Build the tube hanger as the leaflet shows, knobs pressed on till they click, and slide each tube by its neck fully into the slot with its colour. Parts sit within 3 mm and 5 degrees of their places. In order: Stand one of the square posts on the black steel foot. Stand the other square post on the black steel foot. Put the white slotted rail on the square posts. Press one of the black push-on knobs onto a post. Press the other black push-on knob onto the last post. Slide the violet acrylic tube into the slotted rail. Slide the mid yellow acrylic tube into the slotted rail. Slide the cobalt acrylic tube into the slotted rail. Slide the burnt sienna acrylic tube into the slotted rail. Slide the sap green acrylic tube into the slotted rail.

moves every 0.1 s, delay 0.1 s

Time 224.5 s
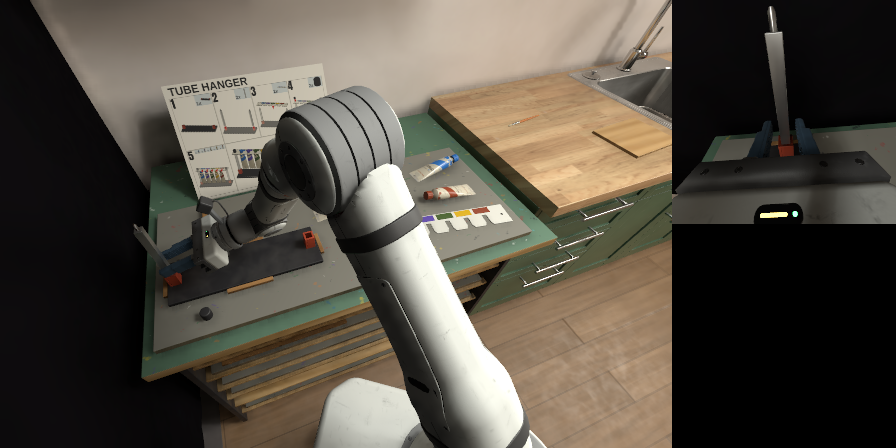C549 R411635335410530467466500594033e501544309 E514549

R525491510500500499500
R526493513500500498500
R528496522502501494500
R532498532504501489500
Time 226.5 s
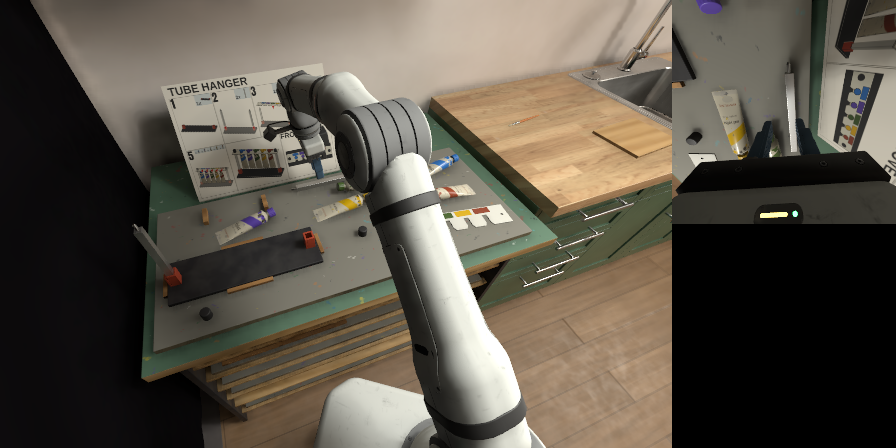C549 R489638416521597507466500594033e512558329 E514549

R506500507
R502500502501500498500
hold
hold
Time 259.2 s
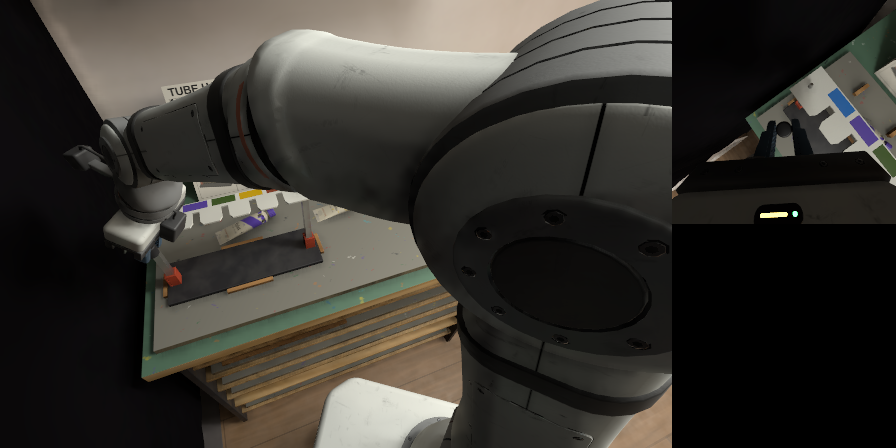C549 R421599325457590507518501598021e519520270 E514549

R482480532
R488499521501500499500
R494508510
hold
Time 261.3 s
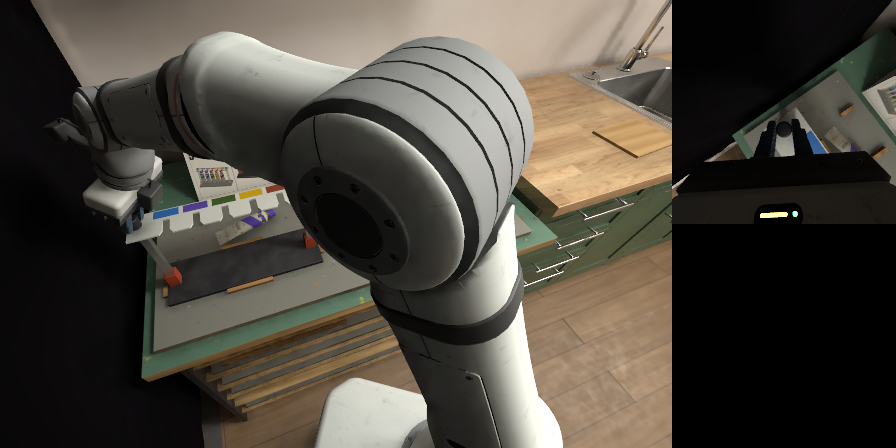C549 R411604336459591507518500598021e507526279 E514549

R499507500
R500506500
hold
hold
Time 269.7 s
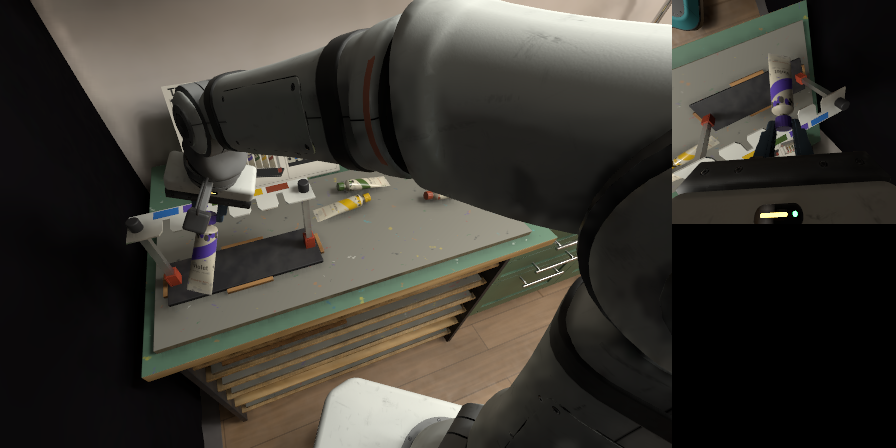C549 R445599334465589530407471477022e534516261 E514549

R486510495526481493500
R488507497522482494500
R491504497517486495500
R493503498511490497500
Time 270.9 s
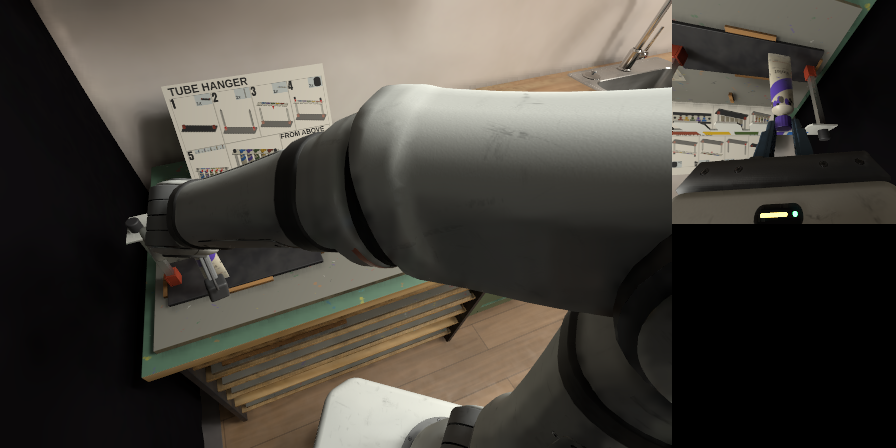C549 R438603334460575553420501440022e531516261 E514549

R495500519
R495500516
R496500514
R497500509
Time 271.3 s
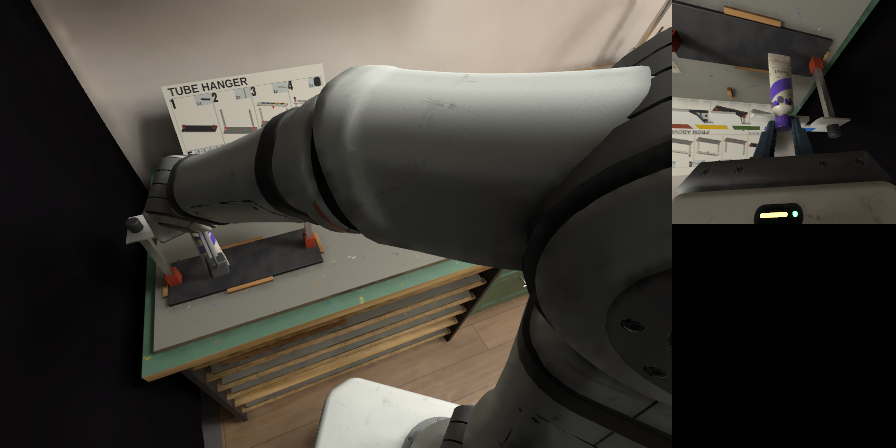C549 R436604341460575552421501439022e528517264 E514549

R499499503
hold
hold
hold
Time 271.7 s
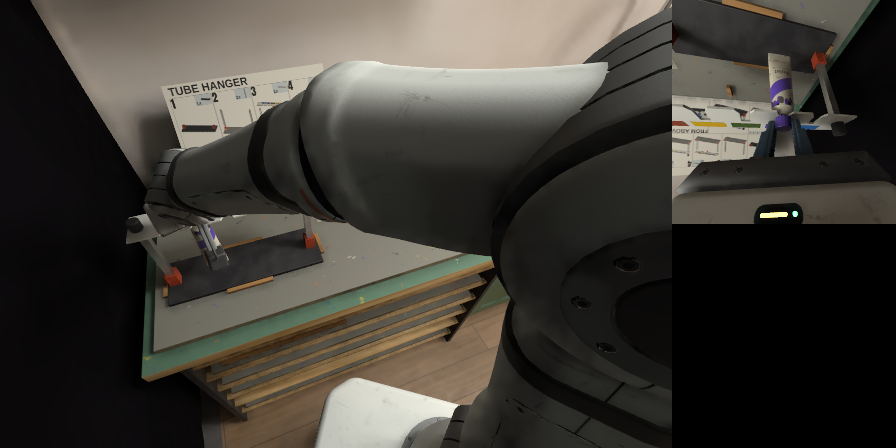C549 R435604342460575553421501439022e527517265 E514549

R499499503
R498499507
R497500509
R497500509
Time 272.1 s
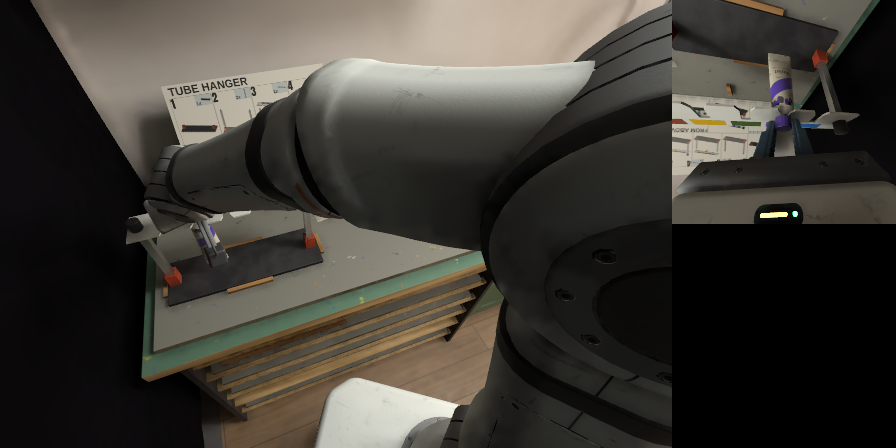C549 R435604344461575552421501439022e526517266 E514549

hold
hold
hold
hold
hold
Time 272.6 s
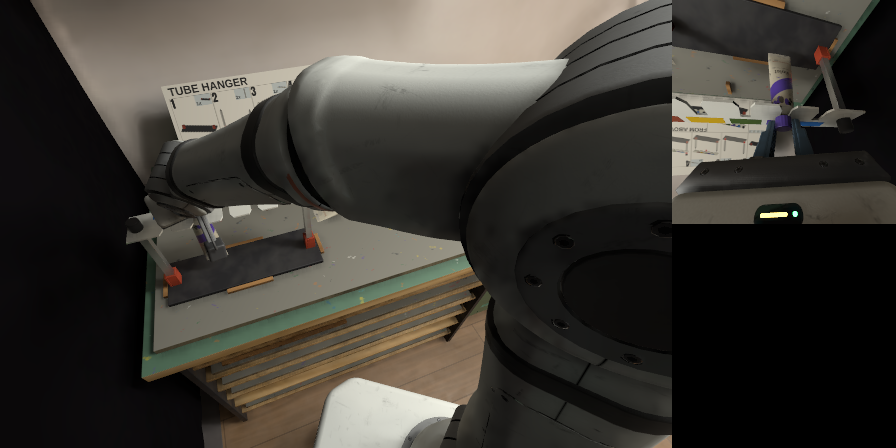C549 R434604346460575553421501439022e525518267 E514549

R500501500500500500512
hold
R500501500
hold
hold
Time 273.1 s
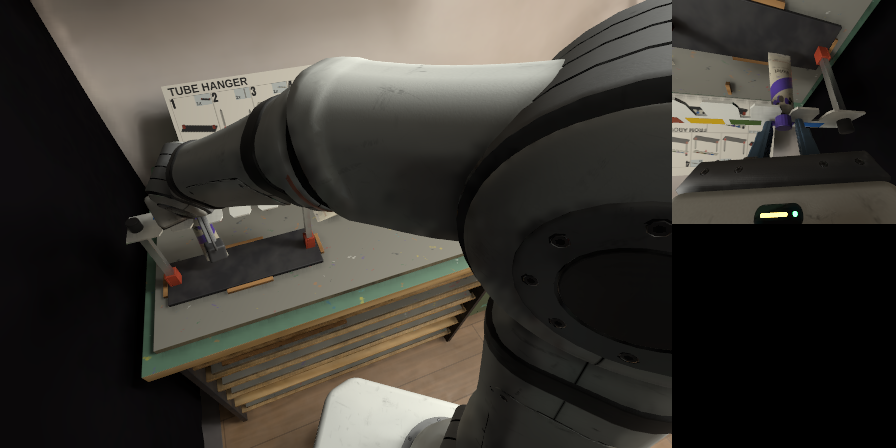C549 R434604346460575553421501439034e525518267 E514549

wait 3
R504492495500500500507
R508483490
R513477489501500499500
R515477495501500497500
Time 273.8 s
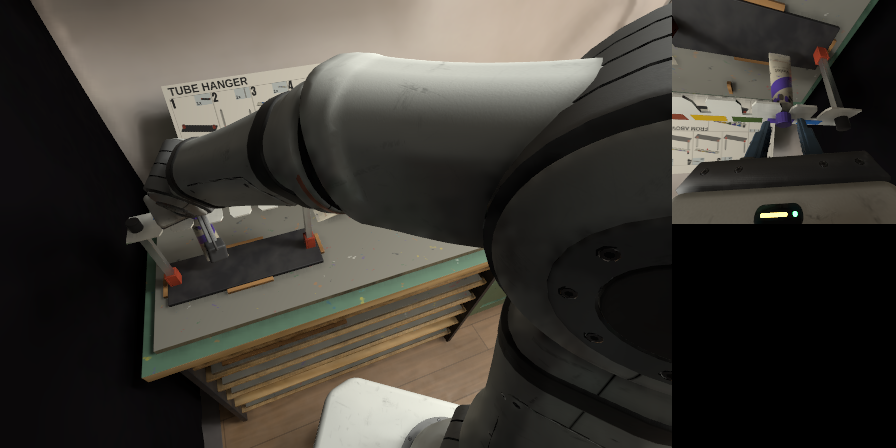C549 R436600343460575553421501439041e530517263 E514549

R520484515501499492500
R526491534501497487500
R530500548499495483500
R531506552497492482500
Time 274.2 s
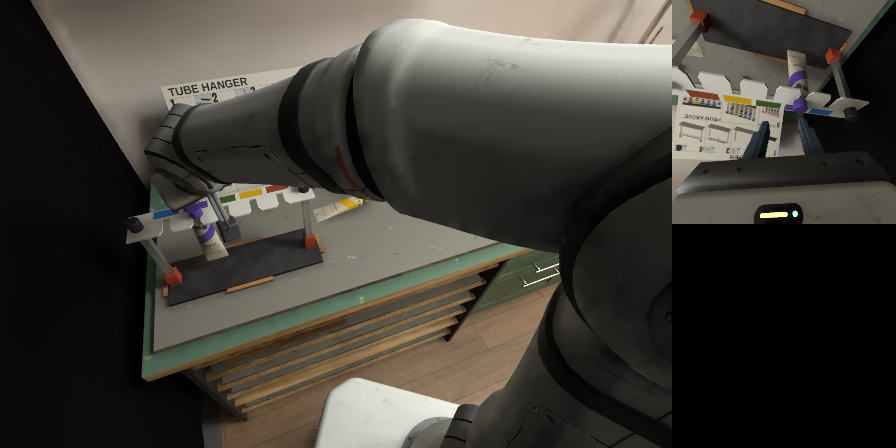C549 R445594351469579553423512437041e530517265 E514549

R532511551494490482500
R534514547493488484500
R536516541491485486500
R538518535490483489500
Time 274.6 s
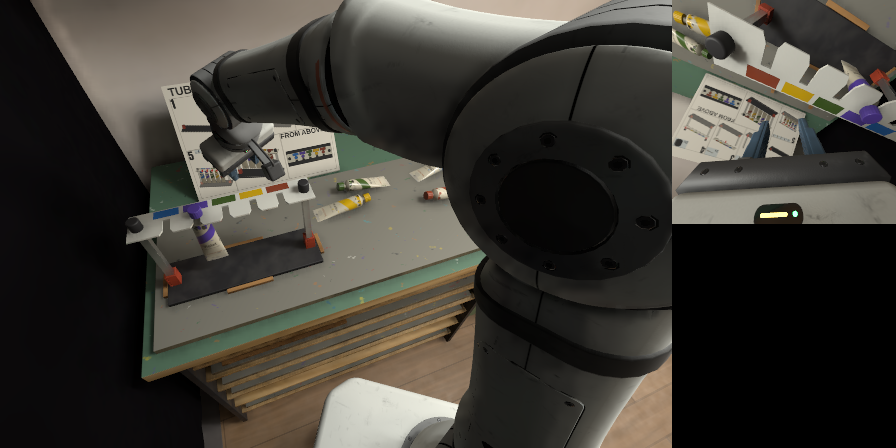C549 R458599371481589542438522425041e525520279 E514549

R540521531490481491500
R542523528490480493500
R544524525490478495500
R546525523490477497500
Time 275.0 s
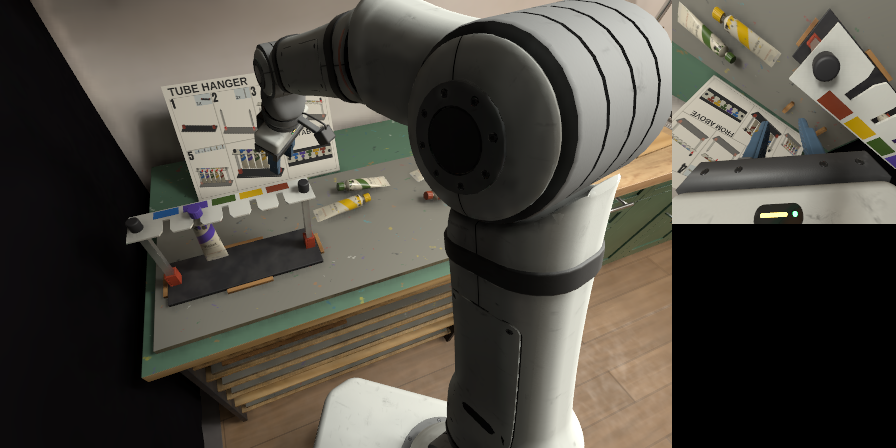C549 R472606382484595525459517410041e525524289 E514549

R548527522491476500500
R550529521492476502500
R553530519494476503500
R554531517496477503500
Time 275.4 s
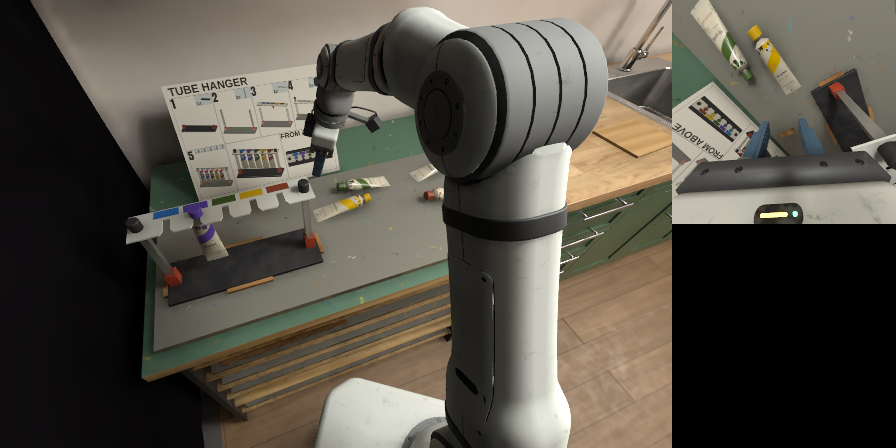C549 R494619392478598504495503400041e531532307 E514549

R552530515497479504500
R549530513498481503500
R542526510500484503500
R534520506500488502500
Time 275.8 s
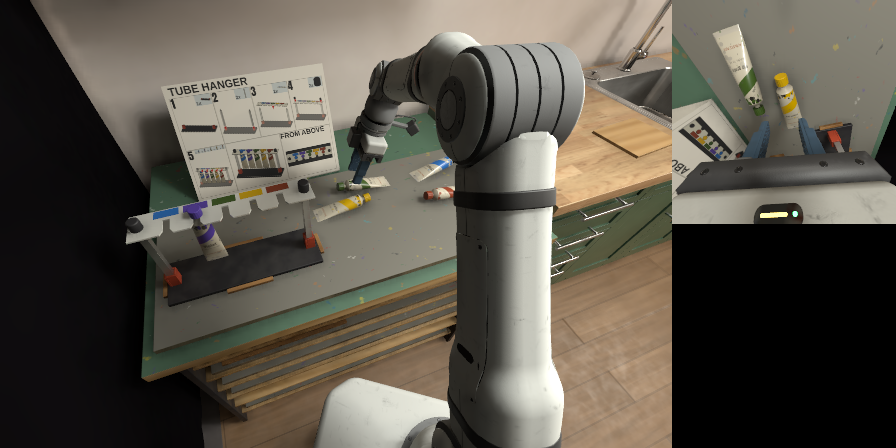C549 R514631398474596492524499403041e539539318 E514549

R524513504500492501500
R516510503500495500500
R508505502501497500500
R503501500
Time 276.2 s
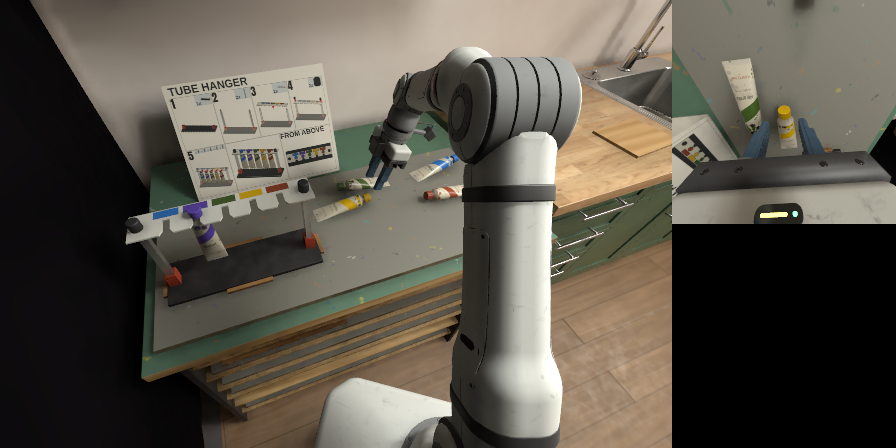C549 R524636400473596490534499406041e542542321 E514549

hold
hold
R500500500
R499505500
R496514499499500500500
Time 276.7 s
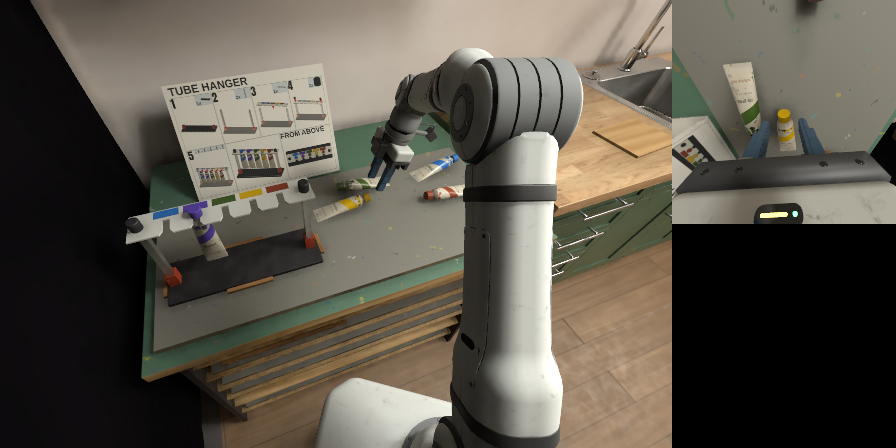C549 R524636400473596490534500406041e542542321 E514549

R493522498
R492525498
R493523497
R495519498
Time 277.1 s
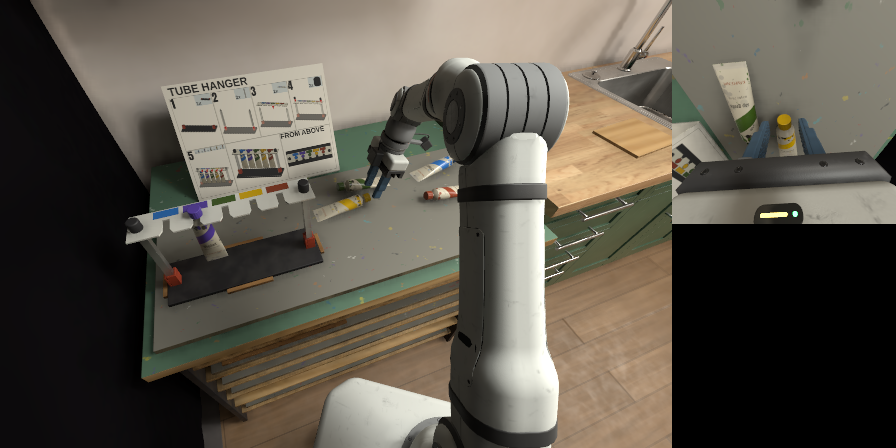C549 R521645399473596489535499406041e541545324 E514549

R497513498
hold
hold
hold
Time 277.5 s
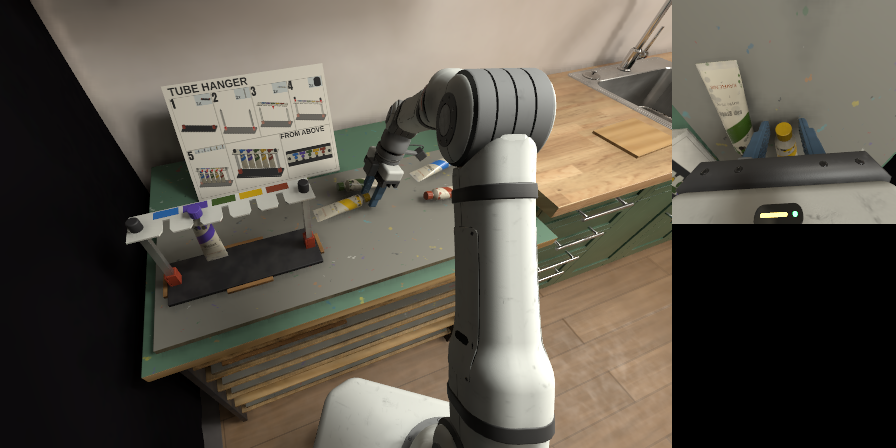C549 R520650399473596489535499406041e541546325 E514549

hold
R500500500500500499460
hold
hold
hold
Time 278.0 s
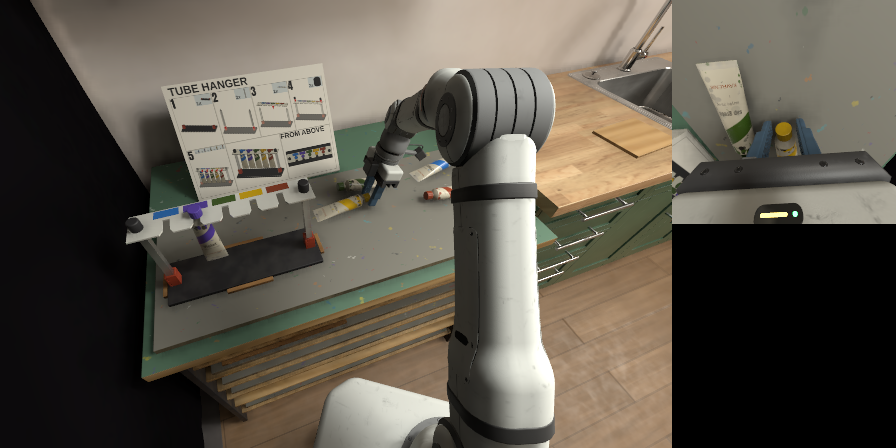C549 R520650399474596489535499406025e540546325 E514549

hold
hold
R500498500
R500488500
R500476499
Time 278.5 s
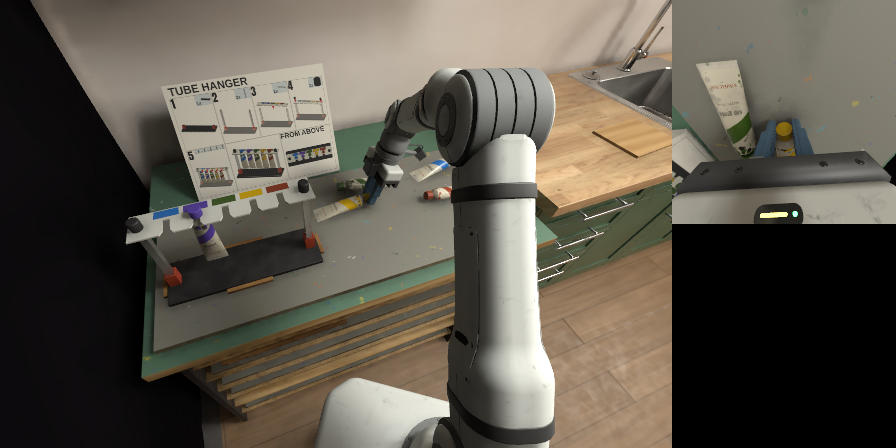C549 R520649399474596489535499406022e540545324 E514549

R500466491502498496500
R501462481505495491500
R502460466509491484500
R503459455513487478500
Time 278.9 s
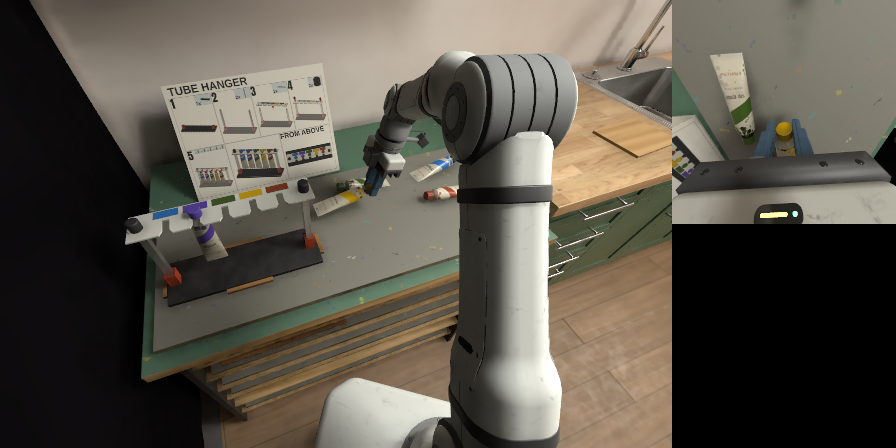C549 R521636394482598493539501408022e538534312 E514549

R502461451517484475500
R498463452519482475500
R490466454520481477500
R482468454522479480500
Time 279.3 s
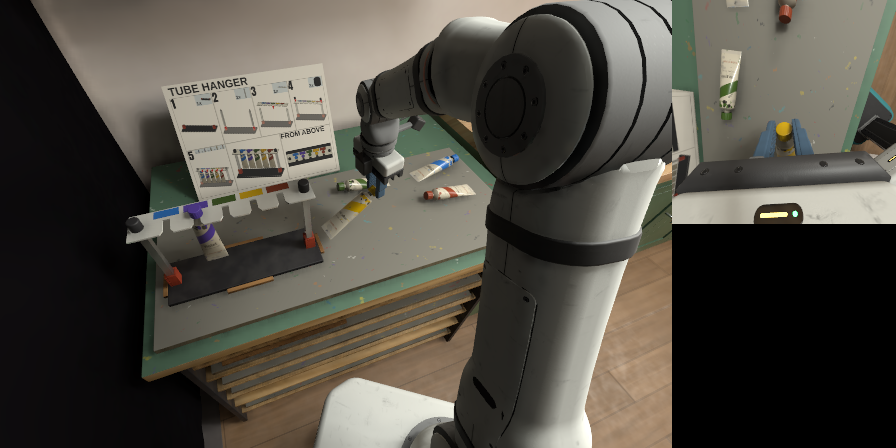C549 R521621375515597518560506420022e535519282 E514549

R474472455523477483500
R469476457523476486500
R464481463522474489500
R460485467522472491500
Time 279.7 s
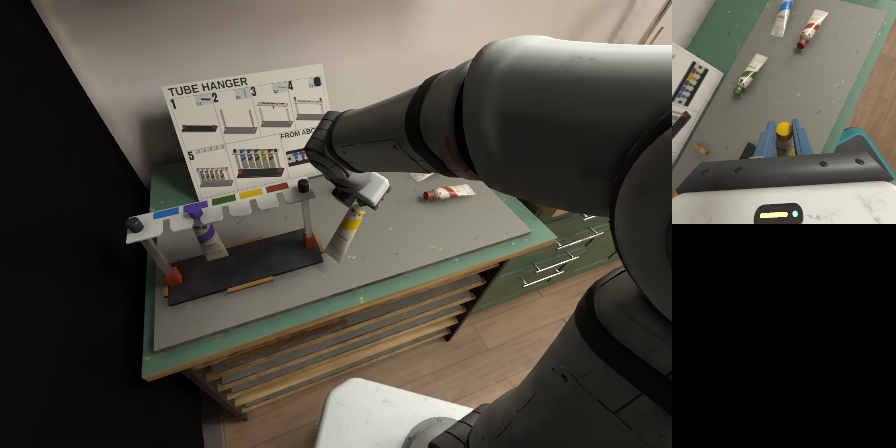C549 R510610357524581554584511446022e542515257 E514549

R454488474521470492500
R448491479520469493500
R440493484517468494500
R436494485516469494500
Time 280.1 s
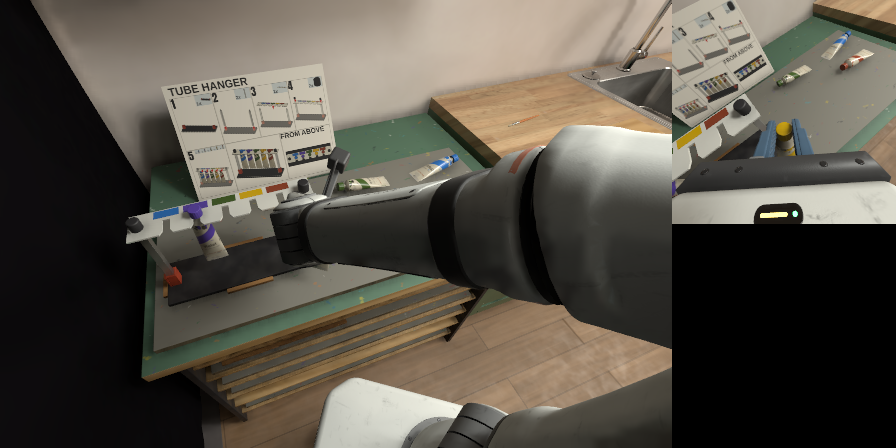C549 R491605347502559581599511489022e546515251 E514549

R441494487513472494500
R450496490510477495500
R463496494507483497500
R474497498505488498500
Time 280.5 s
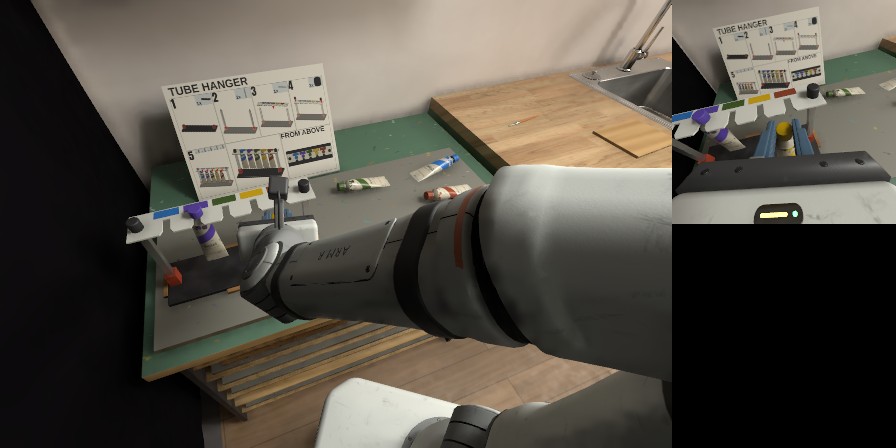C549 R469603341475545586596503526022e542515254 E514549

R486498500
R496499501501498499500
hold
hold
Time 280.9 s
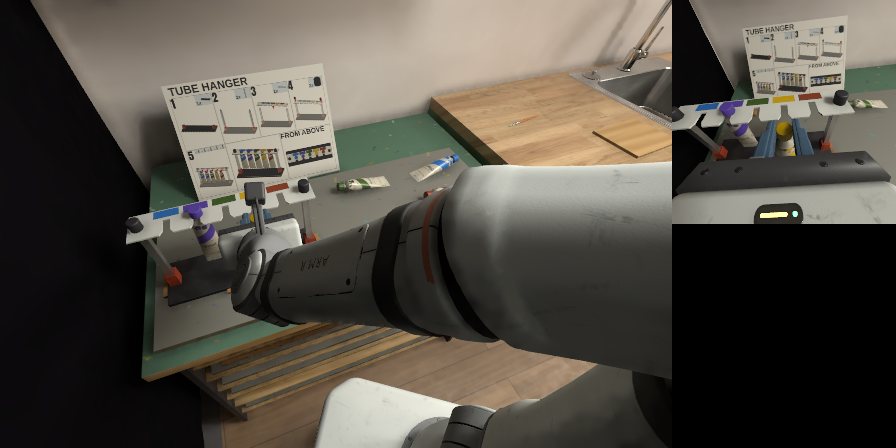C549 R464603341469543585594500534022e541515255 E514549

hold
R498500509502500500500
R495500517503500500500
R493500520
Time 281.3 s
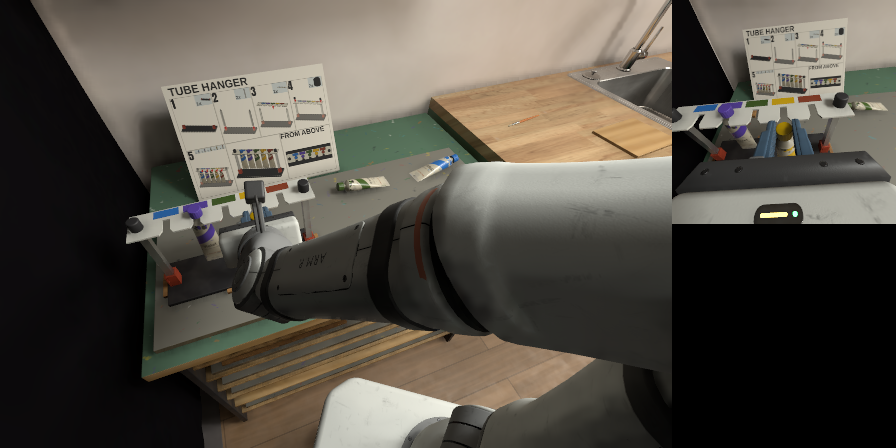C549 R463603344469541586594500534022e538515257 E514549

R494499518
R495499516
R495500515
R497500509
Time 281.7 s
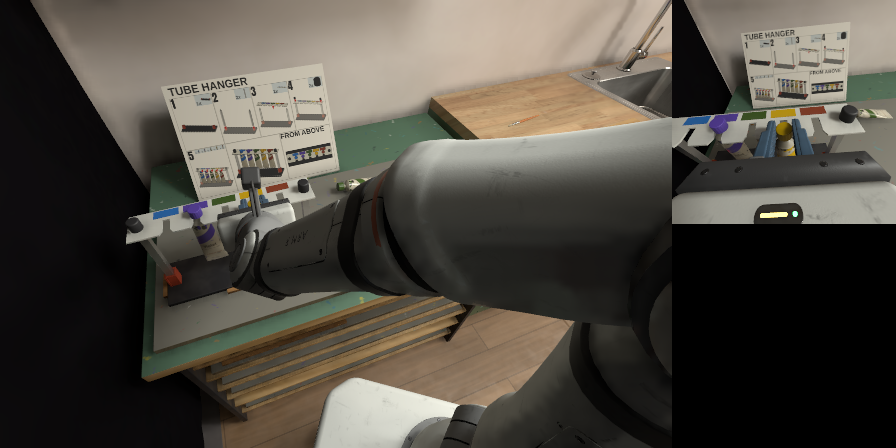C549 R460603351469541586594499534022e534516260 E514549

hold
hold
hold
hold
R499500503
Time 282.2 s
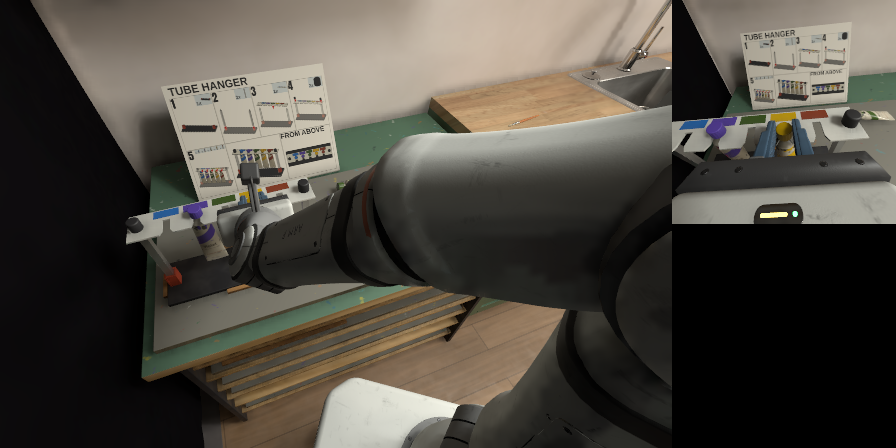C549 R460603352469541586594499534022e533516261 E514549

R497500507
R496500509
R497500508
R498499505
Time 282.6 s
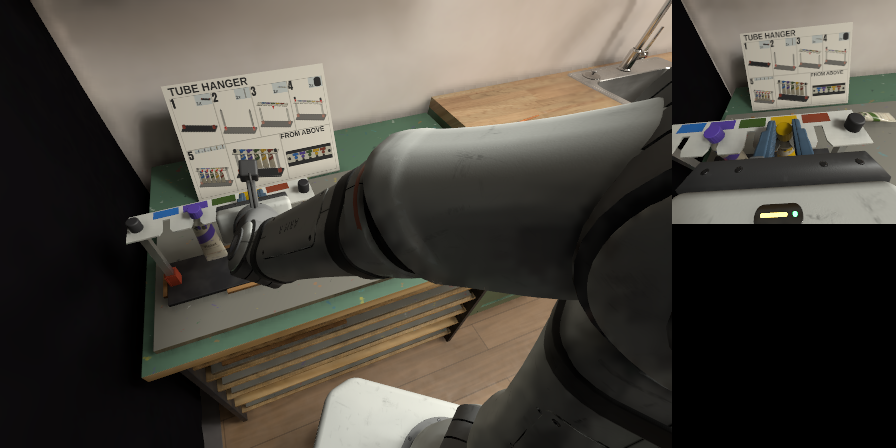C549 R459603354469541586594499534022e532516263 E514549

hold
hold
hold
R500500500500500500512
R500500500
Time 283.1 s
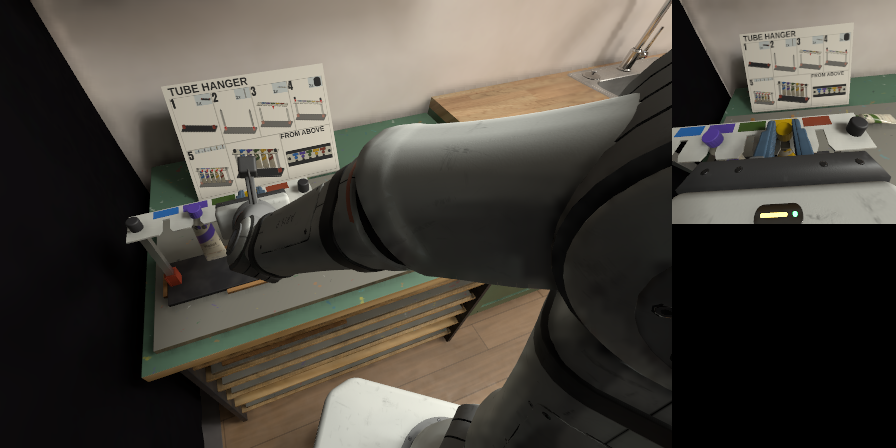C549 R459603355469541586594499534022e531516263 E514549

hold
hold
hold
hold
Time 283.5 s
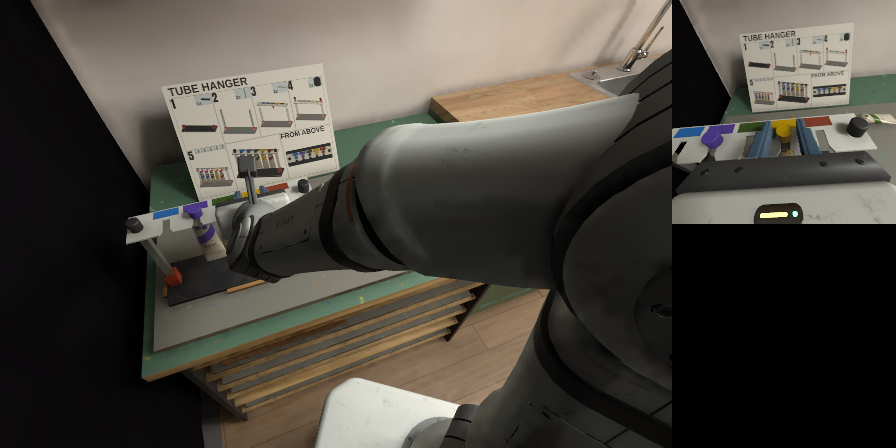C549 R459603355469541586594499534034e531516263 E514549

hold
hold
R504496490500500500507
R507490481
R511483477500500501500
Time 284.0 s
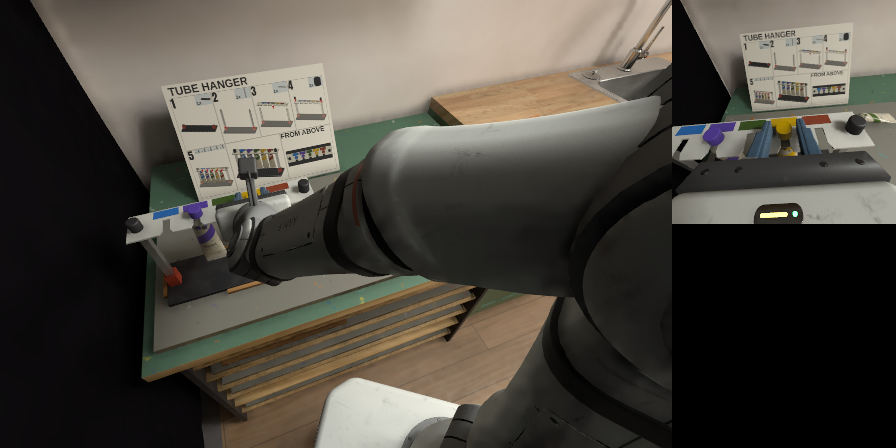C549 R460601352469541586594499534034e534516260 E514549

R515481484499502502500
R527481504498508503500
R540482525496514503500
R549489542494519502500
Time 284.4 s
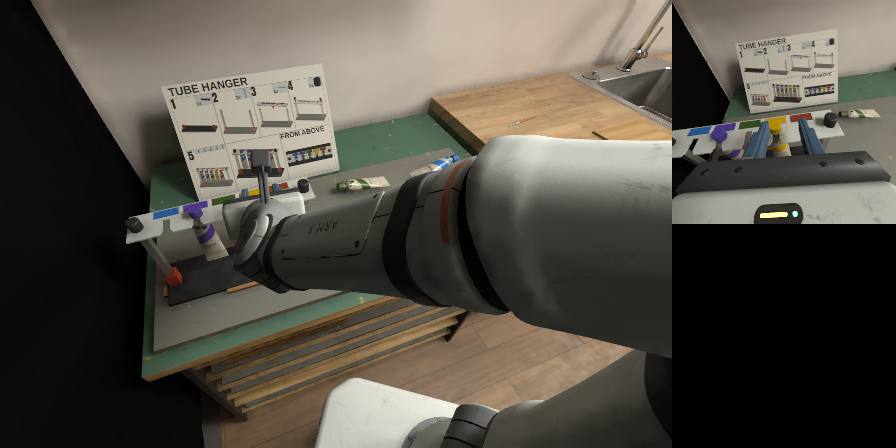C549 R470594352476542587597504524041e543515254 E514549

R552496549492522502500
R554507550490524501500
R554514549488524501500
R555519547487523502500
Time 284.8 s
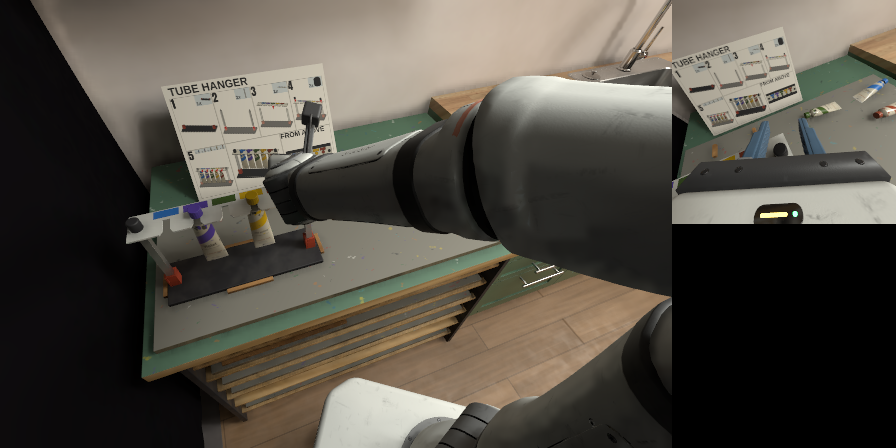C549 R492595372502554584600507493041e539515260 E514549

R555522546486523503500
R555523544486522504500
R555524542486521505500
R555523541487519506500
